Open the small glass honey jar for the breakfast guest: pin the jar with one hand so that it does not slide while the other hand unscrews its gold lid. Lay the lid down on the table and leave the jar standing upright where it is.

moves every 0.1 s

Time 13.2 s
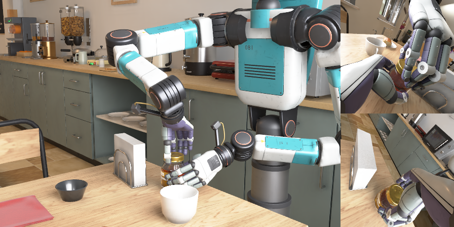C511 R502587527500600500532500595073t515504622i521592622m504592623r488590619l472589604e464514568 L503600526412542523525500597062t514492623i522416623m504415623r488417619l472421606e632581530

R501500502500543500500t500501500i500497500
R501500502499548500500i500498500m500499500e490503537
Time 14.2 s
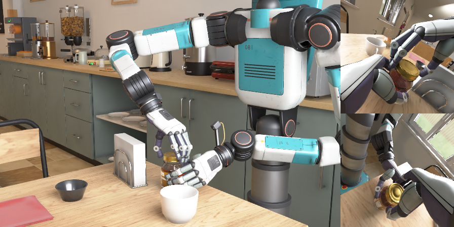C511 R503587527500600501582501442069t515505622i521589622m504590623r488590619l472590604e459514612 L503600526412542523525500597062t515492623i522416623m505415623r488417619l472421606e632581530

R502499500499530500500
R501500500500522500500
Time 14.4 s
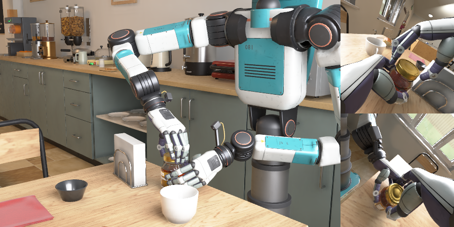C511 R503587527500600500565500424069t515505622i521589622m504590623r488590619l472590604e460514616 L503600526412542523525500597062t515492623i521416623m504415623r488416619l472421606e632581530

R501500500500512500500
R501499500500504500500 Lt500470493
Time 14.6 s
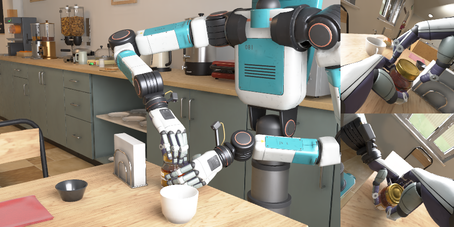C511 R503587527500600500557500418069t515505622i521589622m504590623r488590619l472590604e460514618 L503600526412542523525500597062t515492623i521416623m504415623r488417619l472421606e632581530

hold
R500500500
Ri500495501m500499500r500499500l500499500
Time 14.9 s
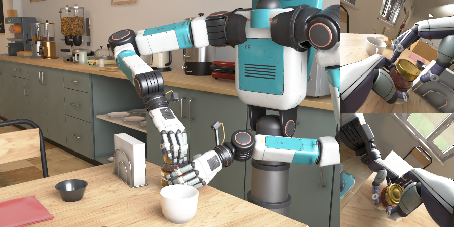C511 R503587527500600500557500418069t515505622i521589622m504590623r488590619l472590604e460514618 L503600526412542523525500597062t515492623i521416623m504415623r488417619l472421606e632581530

R500500500500499500500t500504500i500491501m500496500r500496500l500496501
R500500500500498500500t500507500i500488500m500492500r500492500l500493502
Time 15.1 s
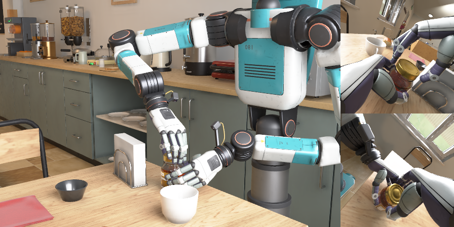C511 R503587527500600500557500418066t515506622i521585623m504589623r488589619l472589604e460514618 L503600526412542523525500597062t515492623i521416623m504415623r488417619l472421606e632581530

Rt500510500i500489500m500490500r500490500
Rt500510500i500504500m500489500r500489500l500495502
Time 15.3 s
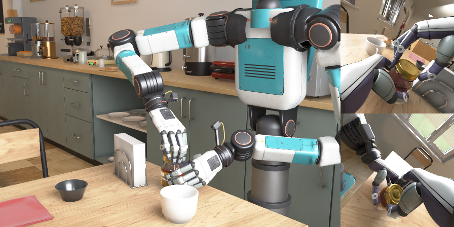C511 R503587527500600500558500419056t515511622i521581623m504583623r488583619l472584606e460514618 L503600526412542523525500597062t515492623i521416623m504415623r488417619l472421606e632581530

Rt500504500i500498500m500499500r500495500l500495501
Rt501516498i500487499m500497499r500498500
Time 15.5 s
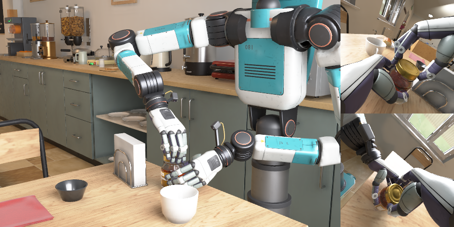C511 R503587527500600500558500419055t515513622i521584623m504582623r488577619l472582606e460514618 L503600526412542523525500597062t515492623i521416623m504415623r488417619l472421606e632581530

Rt503532492i499475497m500491498
R501500501500499500500t504540487i499472496m500487497
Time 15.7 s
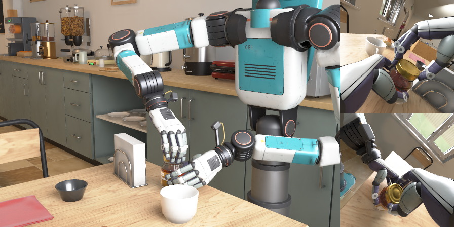C511 R503587527500600500558500419052t515514622i521581623m504582623r488577619l472579607e460514618 L503600526412542523525500597062t515492623i521416623m504415623r488417619l472421606e632581530

R501499501499493500500
R500499500500485500500t504541485i499469494m501484497r500496500l500496501
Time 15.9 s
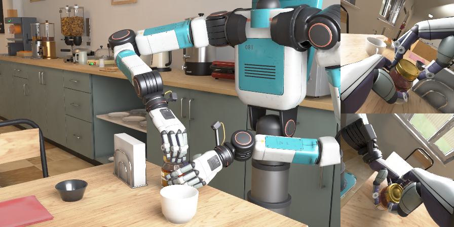C511 R503587527500600500562500421051t515515622i521582623m503581623r488577619l472579607e460514617 L503600526412542523525500597062t515492623i521416623m504415623r488417619l472421606e632581530

R500499500500477500500i499468494
R500499500500470499500
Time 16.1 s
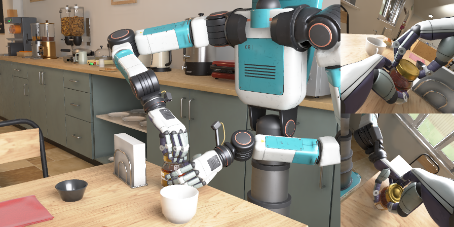C511 R503587527499600500574501433051t515515622i522581623m503581623r488575620l472576607e460513614 L503600526412542523525500597062t515492623i521416623m504415623r488417619l472421606e632581530

R499499501500463499500e496501474
R499500501500459500500
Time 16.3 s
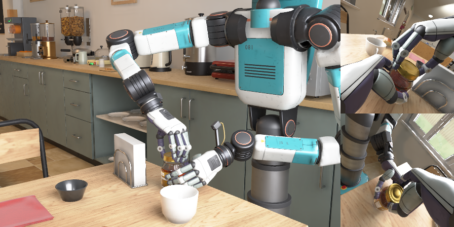C511 R503587527500600500590500456051t515515622i522581623m503581623r488574620l472575608e459514609 L503600526412542523525500597062t515492623i521416623m504415623r488417619l472421606e632581530

R499500500500457500500
R499500500500456500500e499501461
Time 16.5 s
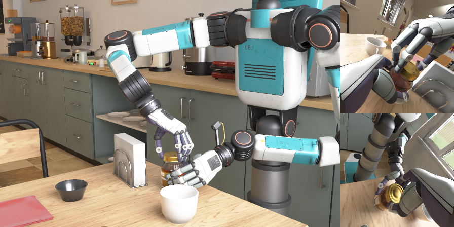C511 R503587527500600500599500487051t515515622i522581623m503581623r488573620l472575608e458515601 L503600526412542523525500597062t515492623i521416623m504415623r488417619l472421606e632581530

R499500500500456500500
R499500500500457500500
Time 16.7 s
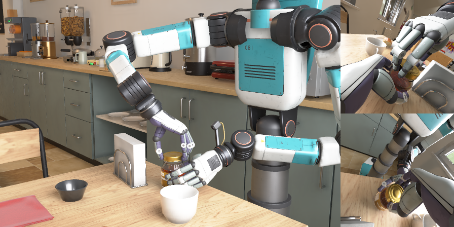C511 R502587527500600500598500521051t515515622i522581623m503581623r488573620l472575608e459515592 L503600526412542523525500597062t515492623i521416623m504415623r488417619l472421606e632581530

R499500501500457500500e505498461
R499500500500457500500
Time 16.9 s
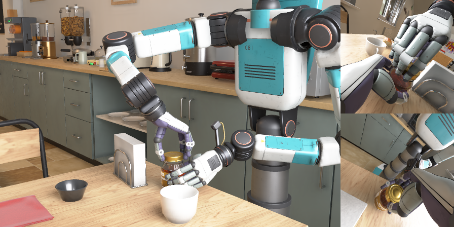C511 R502587527500600499586500551051t515515622i522581623m503581623r488573620l472575608e460515583 L503600526412542523525500597062t515492623i521416623m504415623r488417619l472421606e632581530

R499500500501457500500
R499500500500457500500e509495467
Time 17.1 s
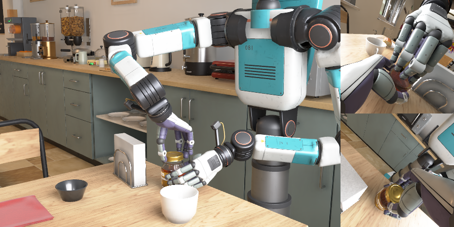C511 R502587527500600500564500577051t515515622i522581623m503581623r488573620l472575608e461514576 L503600526412542523525500597062t516493623i521416623m504415623r488417619l472421606e632581530

R499501500500461500500
R499501500501466501500
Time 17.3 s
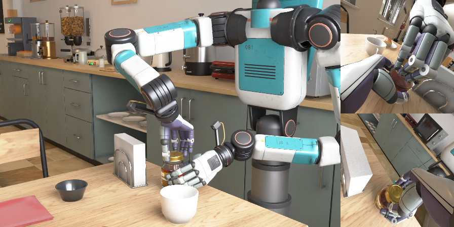C511 R502587527501600499538500593051t514515622i522581623m503581623r488573620l472575608e463513570 L503600526412542523525500597062t516492623i521416623m504415623r488417619l472421606e632581530

R499499500501474501500
R499498500500481500500
